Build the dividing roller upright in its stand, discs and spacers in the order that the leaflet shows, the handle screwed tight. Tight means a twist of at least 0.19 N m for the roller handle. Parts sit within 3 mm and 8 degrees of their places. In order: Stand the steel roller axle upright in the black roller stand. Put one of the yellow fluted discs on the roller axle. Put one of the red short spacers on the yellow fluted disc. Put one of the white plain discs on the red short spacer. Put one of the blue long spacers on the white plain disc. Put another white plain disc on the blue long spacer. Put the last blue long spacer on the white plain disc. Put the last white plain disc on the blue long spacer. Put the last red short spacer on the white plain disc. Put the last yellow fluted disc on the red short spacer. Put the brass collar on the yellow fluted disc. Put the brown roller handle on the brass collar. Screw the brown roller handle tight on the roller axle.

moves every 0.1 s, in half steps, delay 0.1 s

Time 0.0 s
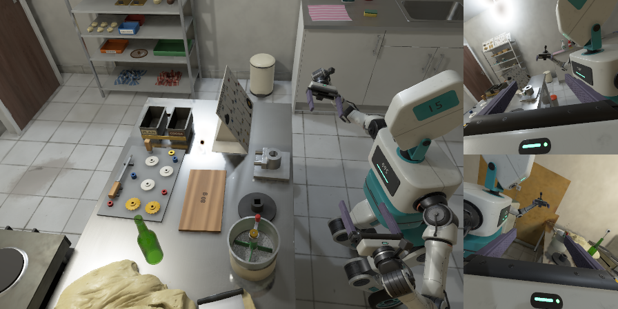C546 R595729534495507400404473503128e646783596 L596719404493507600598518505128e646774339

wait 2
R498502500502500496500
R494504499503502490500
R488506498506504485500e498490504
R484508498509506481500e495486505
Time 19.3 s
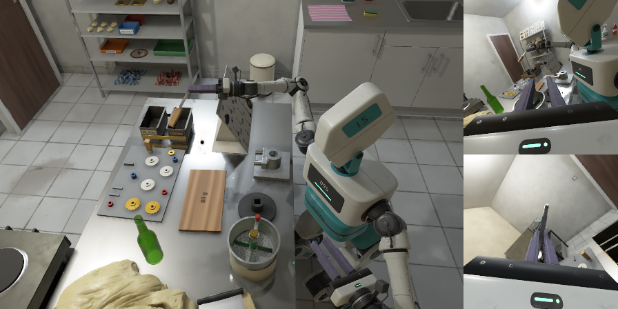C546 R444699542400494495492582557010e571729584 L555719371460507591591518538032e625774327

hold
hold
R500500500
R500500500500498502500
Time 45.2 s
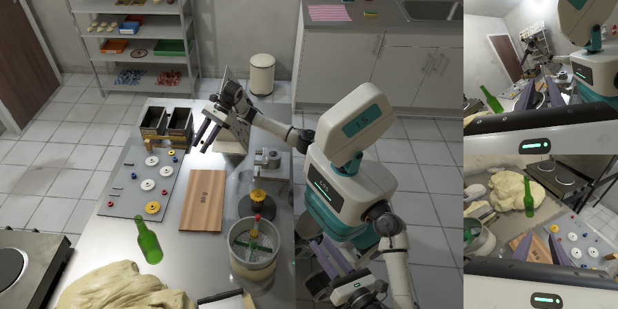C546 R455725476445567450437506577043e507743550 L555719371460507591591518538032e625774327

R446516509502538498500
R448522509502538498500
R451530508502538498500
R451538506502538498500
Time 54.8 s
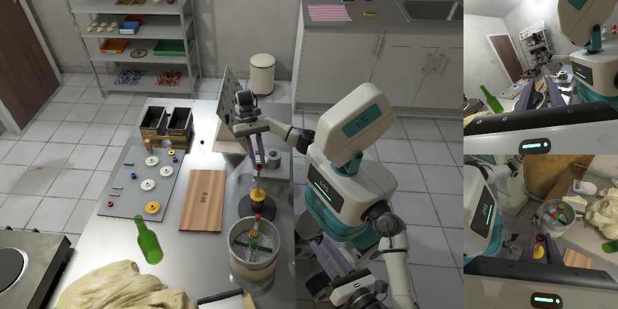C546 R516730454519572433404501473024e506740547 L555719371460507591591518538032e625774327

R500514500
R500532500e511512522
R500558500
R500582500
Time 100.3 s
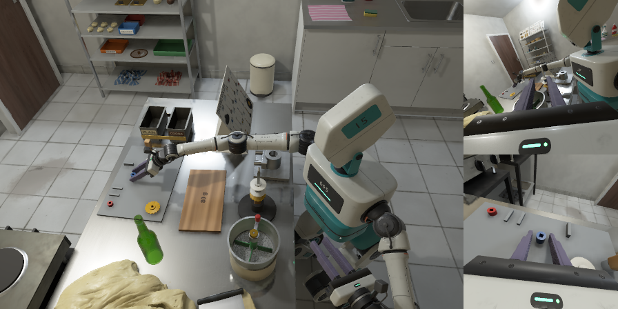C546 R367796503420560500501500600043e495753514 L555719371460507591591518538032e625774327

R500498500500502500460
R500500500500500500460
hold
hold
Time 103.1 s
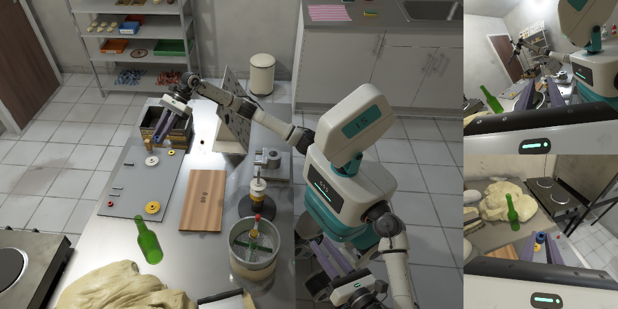C546 R419713478450560437422500562024e505724537 L555719371460507591591518538032e625774327

R588436461500476500500
R591438463500476500500
R595444464500474498500
R599452464500472498500
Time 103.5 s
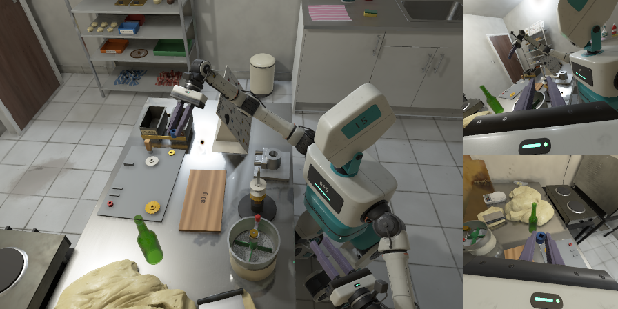C546 R439699470462560430412499547024e508718536 L555719371460507591591518538032e625774327

R603462467500470500500
R609470470500468500500
R612486474500468498500
R614500478498466498500e505514525
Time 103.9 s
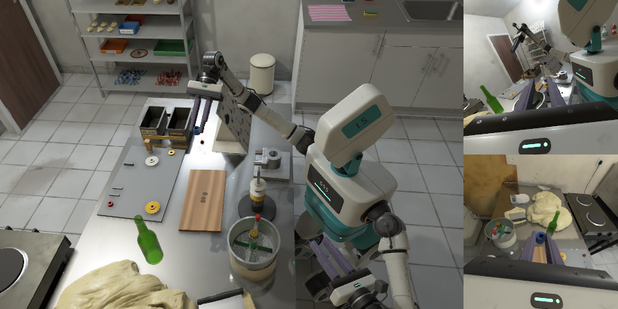C546 R462691464478560423404499527024e509715536 L555719371460507591591518538032e625774327

R613520484498466498500
R610536490500466498500
R603552495500466498500
R597566500500468498500
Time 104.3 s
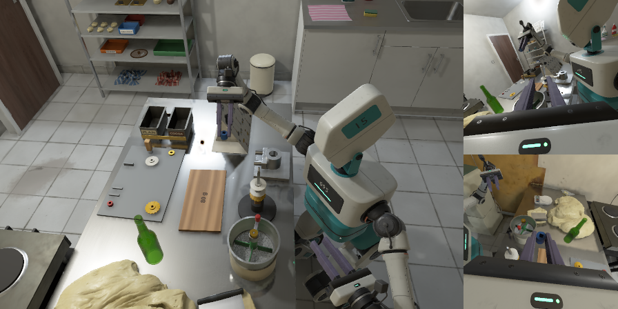C546 R487696461497560420400499502024e510720543 L555719371460507591591518538032e625774327

R588578505500472498500
R579584510500474498500
R569584513500476498500
R557578511500480498500
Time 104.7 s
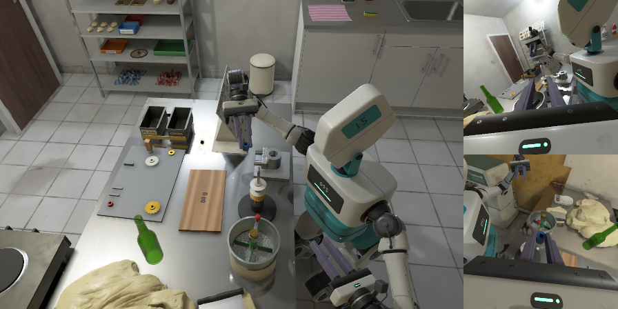C546 R505713463513560421402499482024e512733553 L555719371460507591591518538032e625774327

R537558509500486498500
R521536507500492498500
R510518503
R504510501502498500500
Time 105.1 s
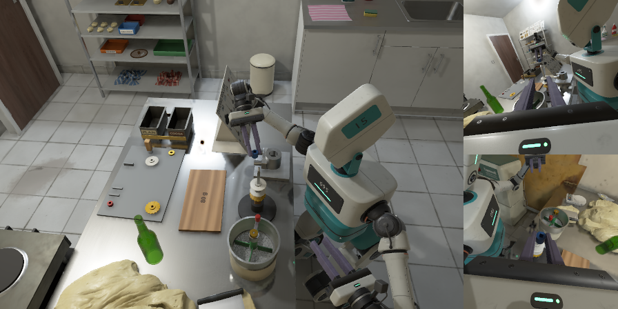C546 R513724465521560423403500474024e517741561 L555719371460507591591518538032e625774327

hold
R500502500
hold
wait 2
R504500488e500496500
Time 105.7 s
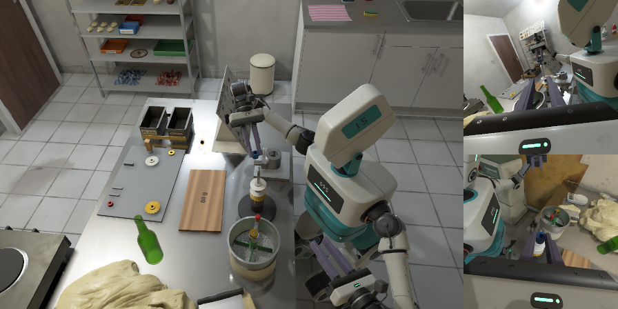C546 R513725465521560423404500473024e517741562 L555719371460507591591518538032e625774327

R507500475e495490493
R511500459498500500500
R512502451
R509506463
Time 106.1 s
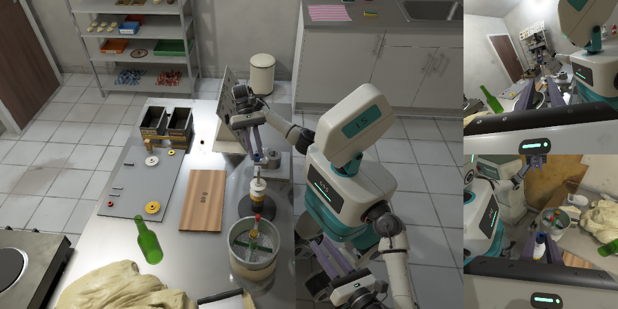C546 R515725460521560423404500473024e516739560 L555719371460507591591518538032e625774327

R505510480
R501514494
R500516500
R500516500
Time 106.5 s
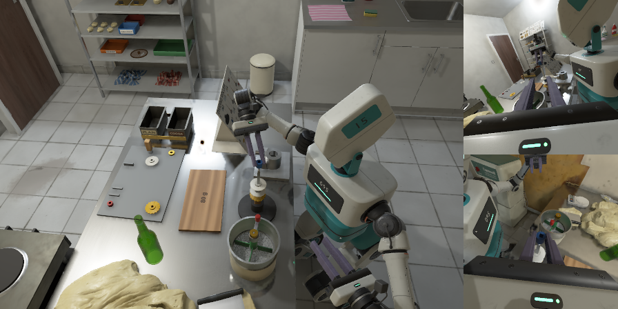C546 R516727454521560423404500473024e514740558 L555719371460507591591518538032e625774327

R500514500
hold
hold
R500500500
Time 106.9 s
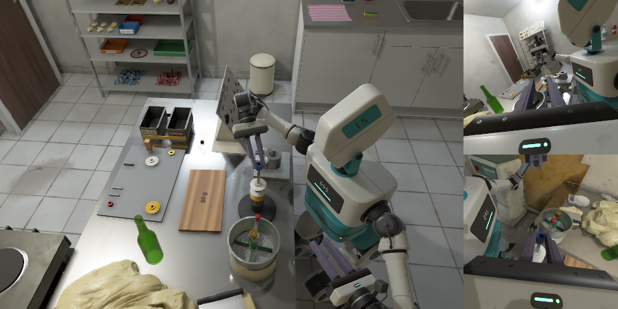C546 R516730454521560423404500473024e515741560 L555719371460507591591518538032e625774327

hold
R500502500
R500512500
R500524500
R500546500
R500566502
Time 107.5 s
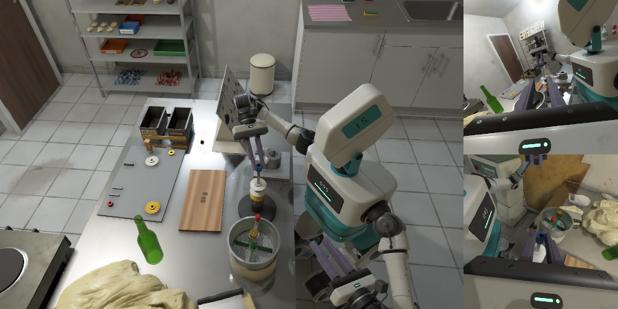C546 R516732454521560423404500473024e516742561 L555719371460507591591518538032e625774327

R500574502
R500572500
R500554500
R500532500500500500513
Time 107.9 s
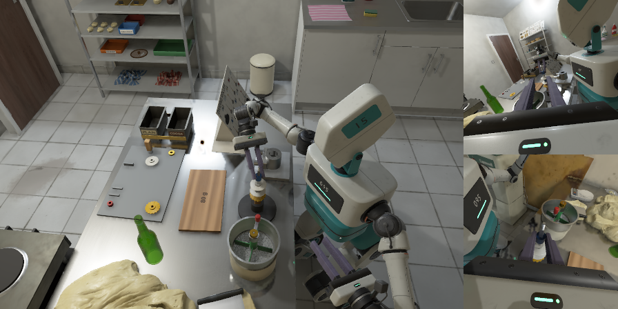C546 R516747454521560423404500473024e522747567 L555719371460507591591518538032e625774327

R500514500
R500504500
hold
hold
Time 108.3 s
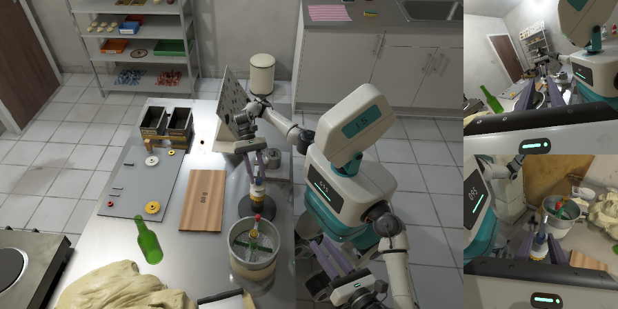C546 R516752454521559422404500473037e524748569 L555719371460507591591518538032e625774327

hold
R496496516
R488492533500502500500
R473486555500504500500
R457482571502508500500
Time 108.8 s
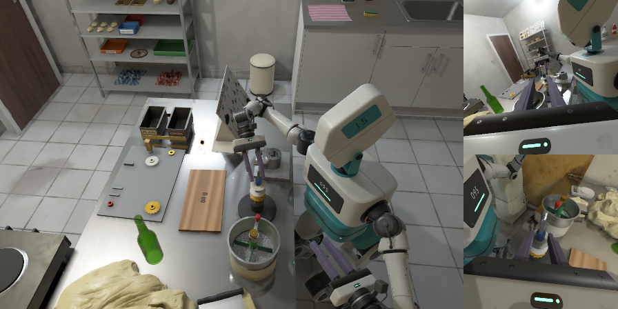C546 R515751458521559422403500474037e526748570 L555719371460507591591518538032e625774327

R438476577502514498500
R420474570502520498540
R406474560502528498540
R397474549502532498540
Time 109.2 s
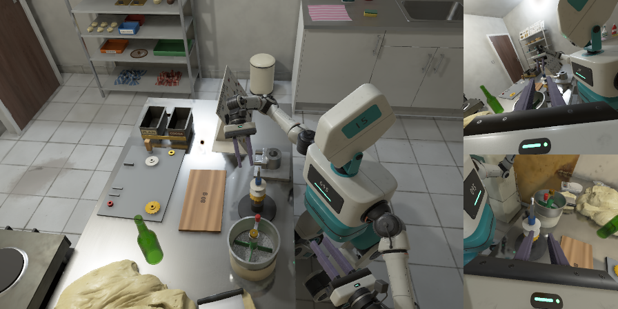C546 R501746473513560421401501484037e532748575 L555719371460507591591518538032e625774327

R390476536502534498540
R384478527502536498540
R383478519502540498528e463488471
R383480513502540498500e463486471
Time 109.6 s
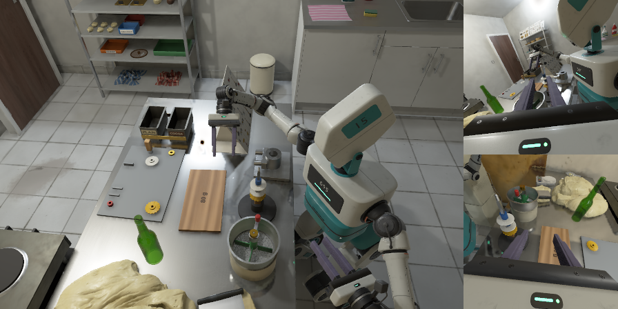C546 R478741482495561421400503509077e527747571 L555719371460507591591518538032e625774327

R384480507502540498500
R383482503502542498500
R385482499502542498500
R387484498502540498500
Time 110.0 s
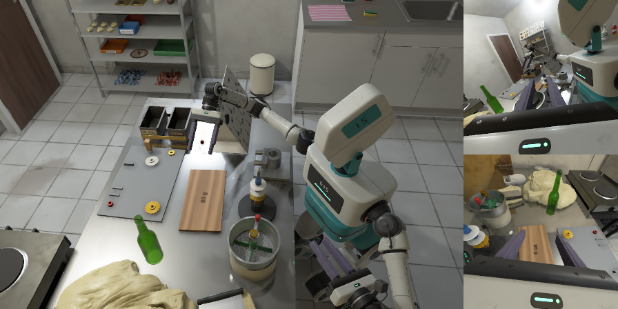C546 R453737484474563427407505537085e518744563 L555719371460507591591518538032e625774327

R389486498502540498500
R393488498502542500500
R399492501502542500500
R406496506502542500500
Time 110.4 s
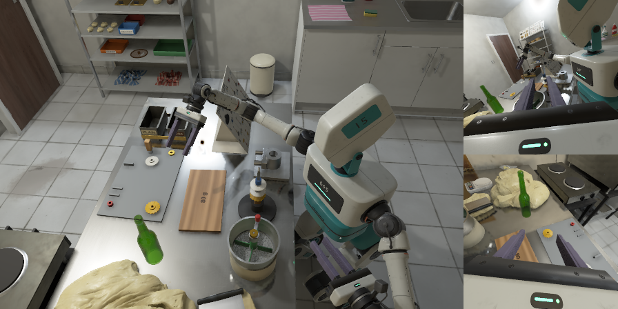C546 R429734483456565438422506562085e509739552 L555719371460507591591518539032e625774327

R412504509502540500500
R418508512502540500500
R423514516502542500500
R431518519502540500500
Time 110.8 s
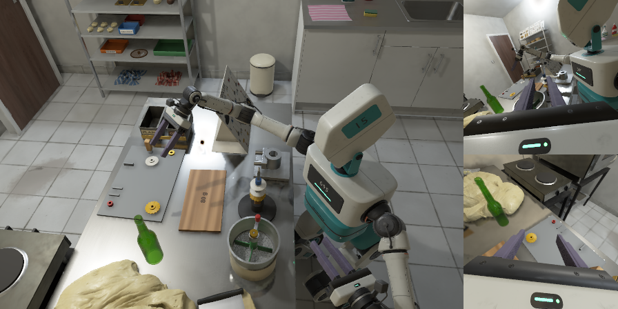C546 R410735485441567454444506582085e504735542 L555719371460507591591518538032e625774327

R438522524502540498500
R444528527502540498500
R450534530502540500500
R455540533502540500500
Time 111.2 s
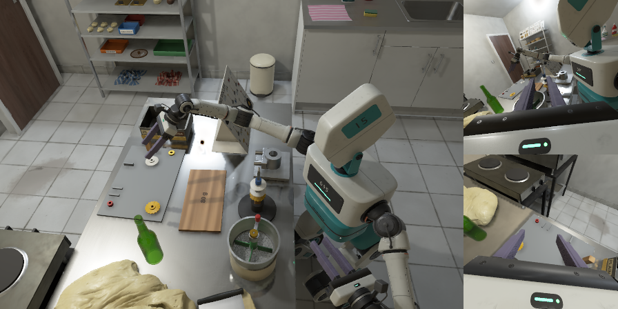C546 R397740491432569475470506595085e501733534 L555719371460507591591518538032e625774327

R463544538502540498500
R471548541502540498500
R478556544502538498500
R484562548502538498500
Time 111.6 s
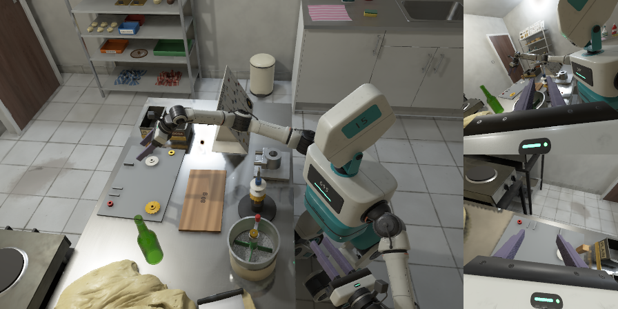C546 R388750499428570497500505600085e499735528 L555719371460507591591518538032e625774327

R489566551502538498500
R495572554502538496500
R503578557502538496500
R508580560502538498500
